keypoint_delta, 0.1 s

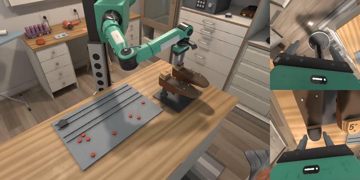R 281 604 977, 0 100 1, -72 0 -70, 56. L 233 426 1558, 0 100 0, -12 0 -99, 110. Base. Camera 797, 0 65 76, 100 0 0

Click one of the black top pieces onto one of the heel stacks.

R500500501500500498499500499 L500500500
